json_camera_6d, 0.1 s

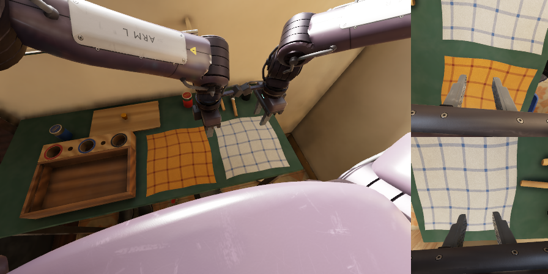R 198 -74 577, 0 51 86, -25 -83 50, 41. L 8 -31 552, 0 51 86, 25 83 -49, 41. Base. Camera 582, 0 -51 -86
{"right": {"position": [0.198, -0.074, 0.577], "rotation": [-0.968, 0.217, -0.128, -0.252, -0.831, 0.496], "gripper": 0.041}, "left": {"position": [0.008, -0.031, 0.552], "rotation": [0.969, -0.214, 0.126, 0.248, 0.834, -0.492], "gripper": 0.041}, "base": [0.000, 0.000, 0.000]}

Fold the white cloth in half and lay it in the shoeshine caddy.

{"right": {"position": [0.199, -0.073, 0.577], "rotation": [-0.967, 0.217, -0.130, -0.253, -0.834, 0.491], "gripper": 0.041}, "left": {"position": [0.008, -0.031, 0.552], "rotation": [0.969, -0.214, 0.126, 0.249, 0.834, -0.492], "gripper": 0.041}, "base": [-0.010, -0.030, -0.077]}
